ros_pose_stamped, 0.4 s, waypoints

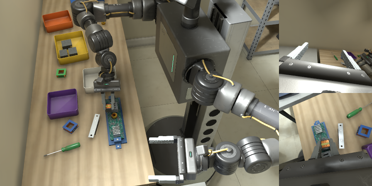R 417 86 110, 12 56 -82, 98 -20 0, 25. L 333 479 327, 96 -28 -7, -28 -96 -1, 110. Base. Camera 453 827 1049, -15 -63 -76, -97 24 -1
right_pose: {position: {x: 0.4167, y: 0.0865, z: 0.1098}, orientation: {x: -0.740, y: -0.603, z: -0.231, w: 0.187}}
right_gripper: {position: 0.0249}
left_pose: {position: {x: 0.3334, y: 0.4786, z: 0.3273}, orientation: {x: 0.723, y: -0.107, z: 0.676, w: 0.092}}
left_gripper: {position: 0.1100}
base: {forward: 0.0000, left: 0.0000, turn_left: 0.000}

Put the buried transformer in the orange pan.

right_pose: {position: {x: 0.4710, y: -0.0664, z: 0.1153}, orientation: {x: -0.845, y: -0.441, z: -0.269, w: 0.135}}
right_gripper: {position: 0.0000}
left_pose: {position: {x: 0.3332, y: 0.4777, z: 0.3278}, orientation: {x: 0.724, y: -0.107, z: 0.676, w: 0.091}}
base: {forward: 0.0001, left: 0.0000, turn_left: 0.000}
